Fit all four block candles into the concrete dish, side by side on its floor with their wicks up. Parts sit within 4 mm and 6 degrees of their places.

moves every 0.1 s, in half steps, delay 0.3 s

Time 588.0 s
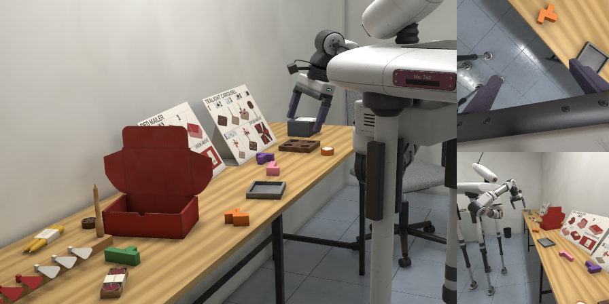C514 R544585662467594501450482585110e639577680

hold
B500499500
B501496500
B503491500
B505486499
B506481499
B507477499
B508473499
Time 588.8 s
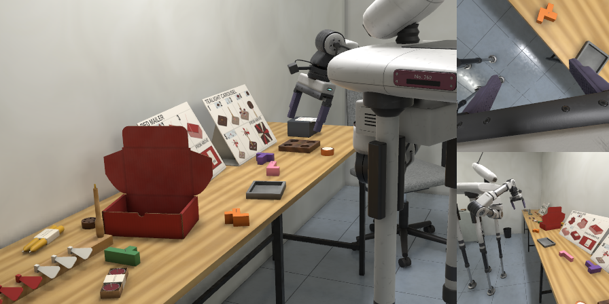C514 R546585664467594501450482584110e641577683

B510469499
B511465499
B512462499
B512459498
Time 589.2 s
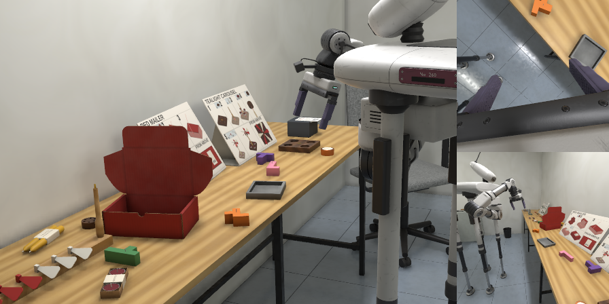C514 R551585672467594501450482585110e647577692

B513457498
B513455498
B514454499
B515453499
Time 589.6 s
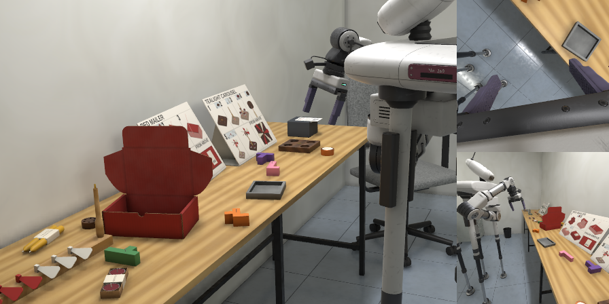C514 R559585684467594501450482585110e654577702

B515452498
B515452498
B514453498
B514454499
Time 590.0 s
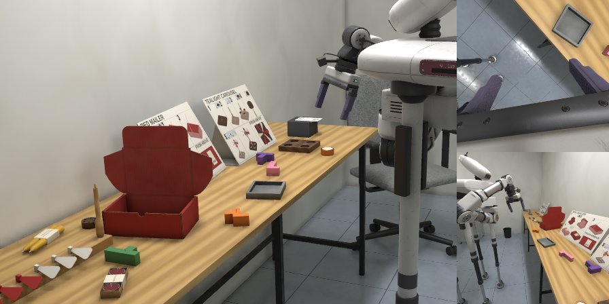C514 R571585700467594501451482585110e666577717

B514455498
B513457498
B512460498
B511463499
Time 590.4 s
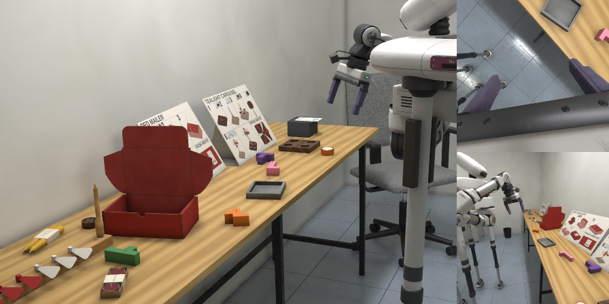C514 R582585717467594501451482585110e678577733

B511466499
B510469499
B509472499
B507477499
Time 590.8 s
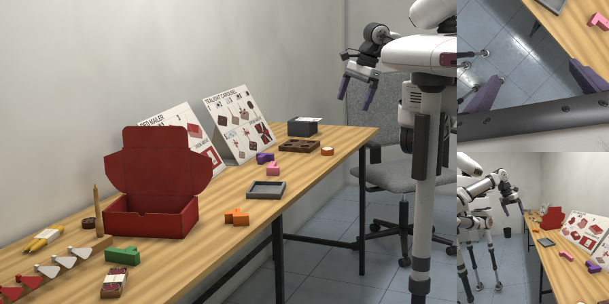C514 R593585731467594501451482586110e688577747

B506481499
B504486500
B503491500
hold
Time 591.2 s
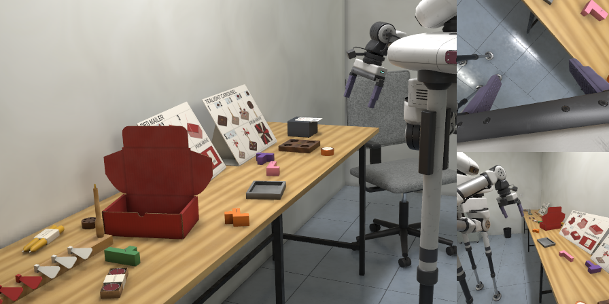C514 R600585741467594501452482586110e695577757

hold
hold
hold
hold
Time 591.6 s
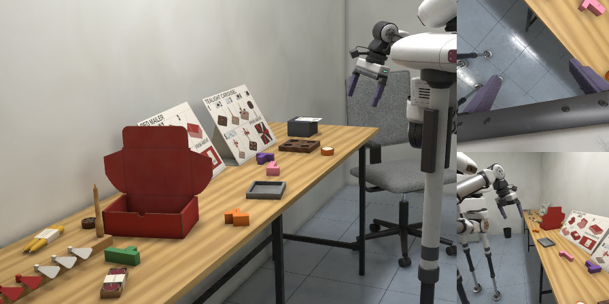C514 R602585745467594501452482586110e698577761

R480514515501504498500
R458530532501508498500
R434548552502516496500
R423558563504522495500
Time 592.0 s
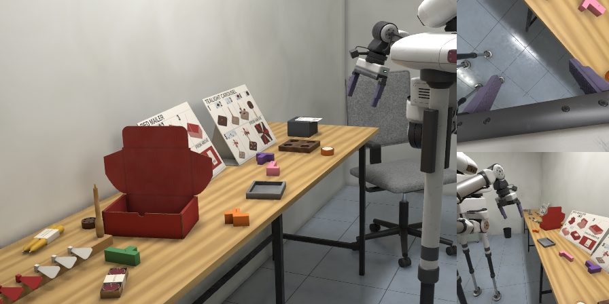C514 R602585745467594502452482586110e697577761

R416562569506528496500
R414564570505530498500
R413564571502534501500
R411564571500534504500
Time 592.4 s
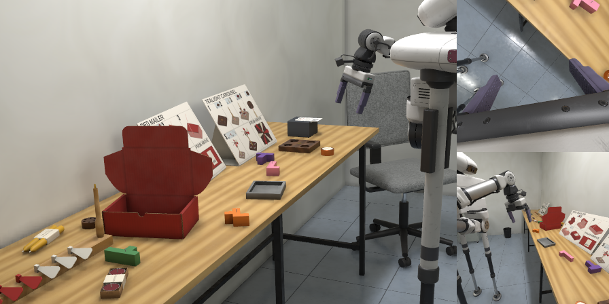C514 R591593754470595506460482590110e691574764

R412564569497534507500
R410564568493534510500
R410564568491534511500
R409566565488532512500
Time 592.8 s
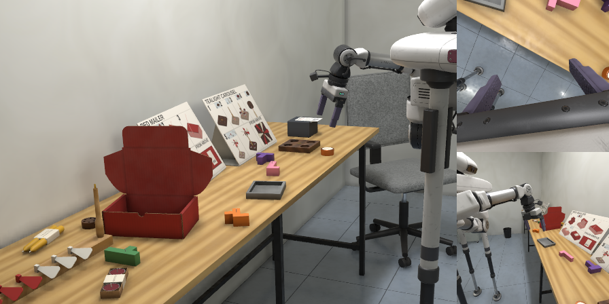C514 R574606768473595513480481596110e678570770

R410568564486530513500
R411572560486528513500
R415574557486524512500
R421574551487520510500
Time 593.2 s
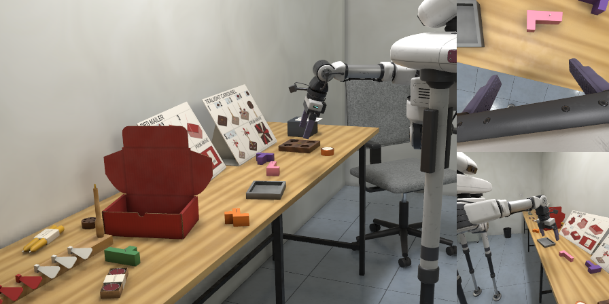C514 R556619781470594514503486599110e664574776

R438568539491514507500
R457558523496508505500
R478534510498504504500
hold
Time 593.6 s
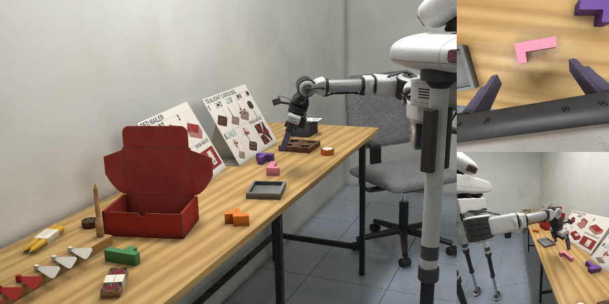C514 R539633793465593510520497598110e651583781

R498500499
hold
hold
hold
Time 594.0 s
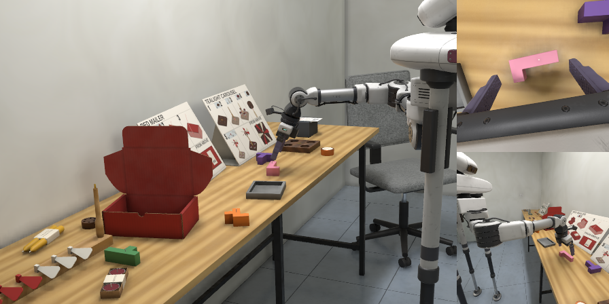C514 R534641796463592509524500597110e646588782

R495514502
R489532504
R485546504
R484548506
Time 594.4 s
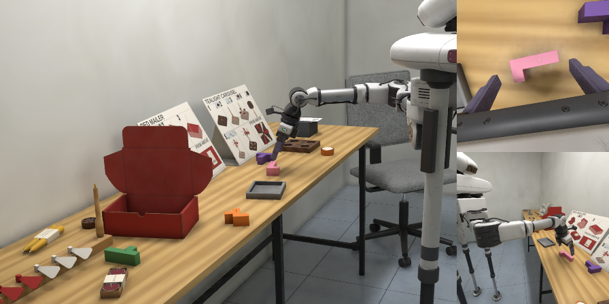C514 R534641796463592509524500597110e646588782

R487540505
R488534503500500500480
R492522503
R495510502
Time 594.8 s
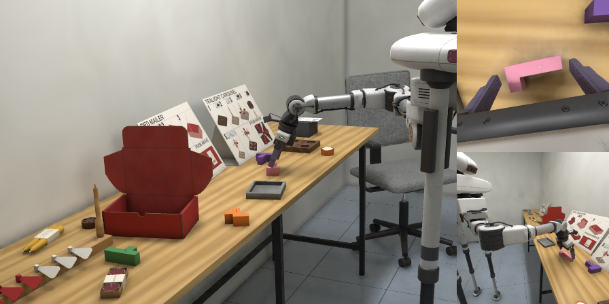C514 R531649797463592509524500597110e643592783

hold
hold
hold
hold
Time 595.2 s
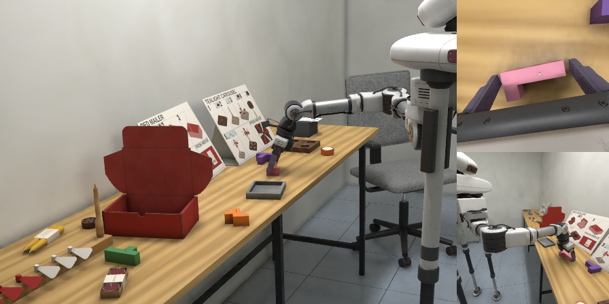C514 R529653797463592509524500597100e641595783

hold
R500500500500500500493
hold
R500500500500500500504
hold
R501496498
R500472496
R497444486
R489418460
R482414431
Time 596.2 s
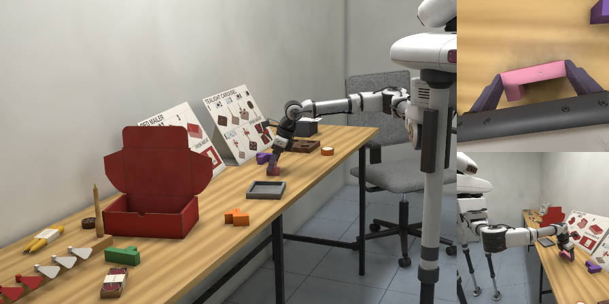C514 R529653797463592509524500597094e641595783

R472428399501498498500
R467454379
R462480366500496500500
R462496364
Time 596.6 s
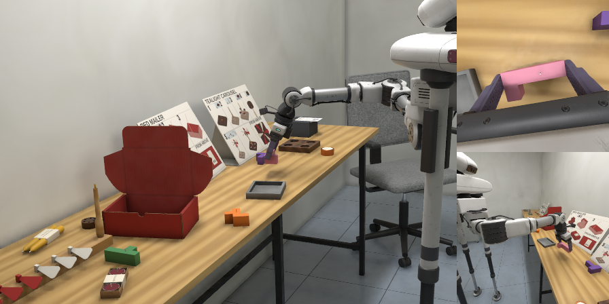C514 R527638788463592509524500597094e640587782

R464506367497496501500
R466510377
R472512403498498499500
R482512431
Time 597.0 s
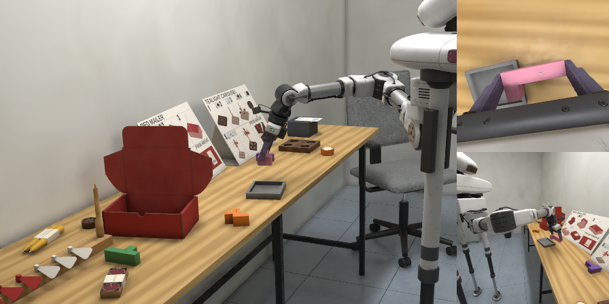C514 R518634758463592509522500598094e627579779

R491508466
hold
hold
R500500500
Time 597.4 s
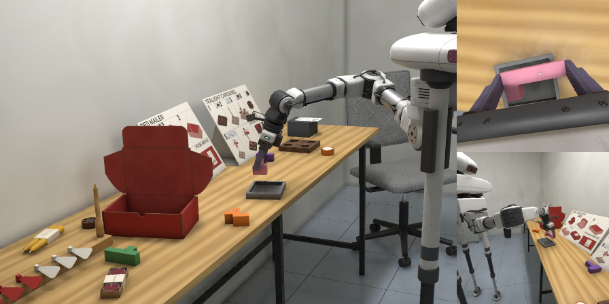C514 R514636743463592508521500598094e618578776

hold
R497506492
R492514477
R487528464
R487540464
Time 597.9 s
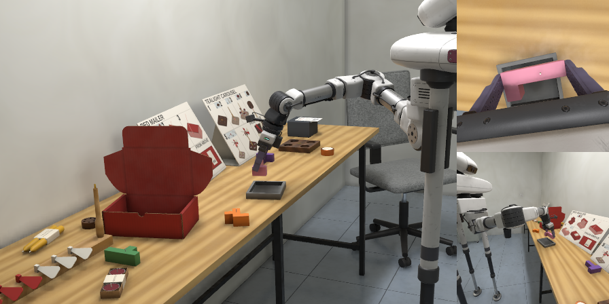C514 R514637742463592508521501598094e618578776

R491544475
R497540488
R500530496
R500522500
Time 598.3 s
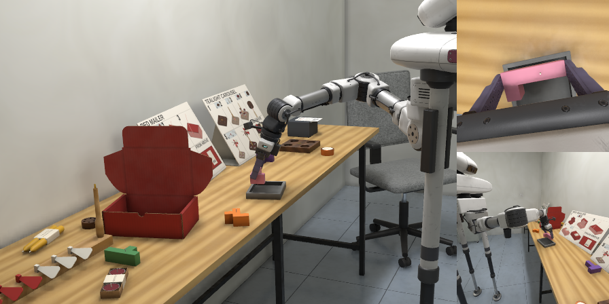C514 R512643736463593508521501598094e613579775

R500516500
R500516500
R498514499
R496510498
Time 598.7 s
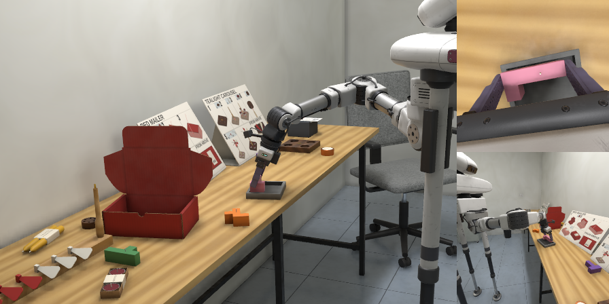C514 R511649735463592508521501598094e611582775

R494506498
R497504497
R498504499
hold
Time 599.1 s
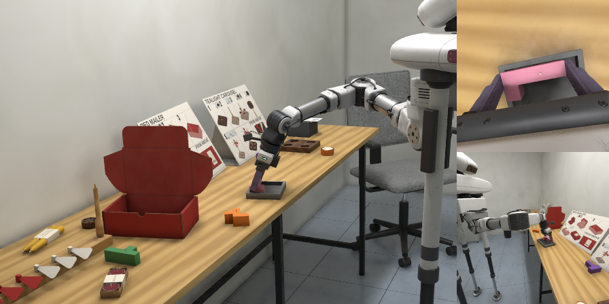C514 R511651735463592508521500598094e611584775

hold
R500504500500500500510
R500504500500500500505
hold
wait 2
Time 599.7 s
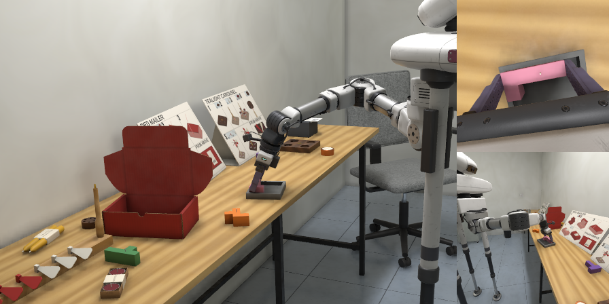C514 R510651735462592508521500598094e610584775

hold
hold
hold
R501472503
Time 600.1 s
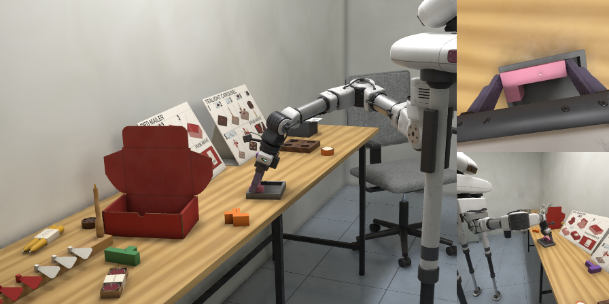C514 R510652735462592508521500598099e610584775

R502446510
R507428534
R513432560501502498500
R520436591503506499500
R524446611505508498494
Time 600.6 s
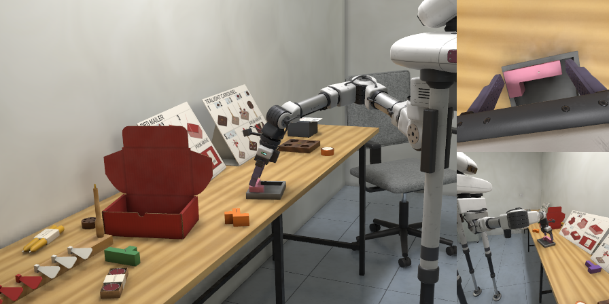C514 R511645736462592508521500598099e611582775

R529468626507510499500e557498514
R528490632507510499500
R529506634508510497500
R529510634508510497500
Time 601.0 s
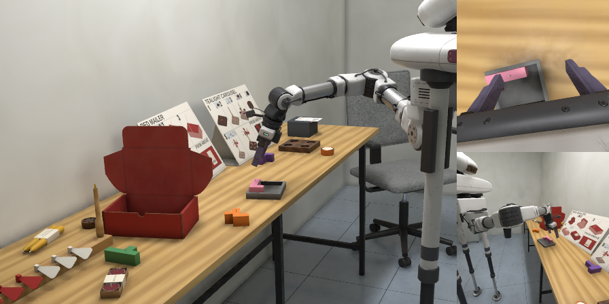C514 R516632758464592512526497597099e624577777

R528512634507512499500
R526512633506512502500
R524510632503510503500
R524510632498508506500
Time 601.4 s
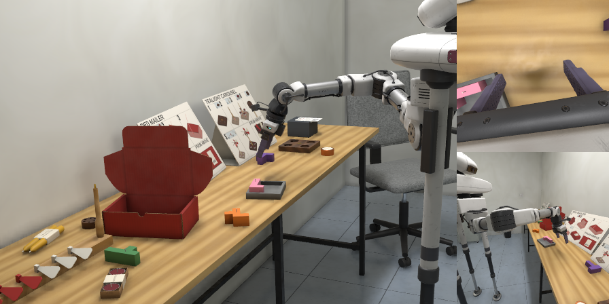C514 R522634785467592519533492594093e632579780

R522510631495508507500
R521512629494506508500
R517512612495504507500
R513516592495502507500
